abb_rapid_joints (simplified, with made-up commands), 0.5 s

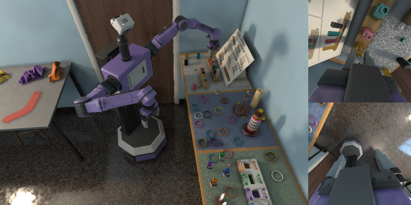R joints 146 55 55 105 -18 -120 82, 450 -270 313, 0 0 -100, 0 -100 0, 94. L joints 144 46 -38 68 11 -67 -71, 376 705 94, 0 0 -100, -61 -79 0, 29. Torso joints 706. Base. Camera 925 -753 1263, -43 48 -77, 80 59 -9
T_ROB_R: MoveAbsJ [146.4,55.3,55.3,104.5,-17.6,-119.6,82.2], v10, fine, tool0;
T_ROB_R: g_MoveTo 94.0;
T_ROB_L: MoveAbsJ [144.3,46.0,-37.6,67.8,10.6,-66.9,-71.5], v10, fine, tool0;
T_ROB_L: g_MoveTo 28.7;
Set_torso [706.0];
Set_base [0.0,0.0,0.0];

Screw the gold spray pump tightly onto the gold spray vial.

T_ROB_L: MoveAbsJ [134.5,38.3,-45.6,67.0,32.5,-68.3,-5.0], v80, fine, tool0;
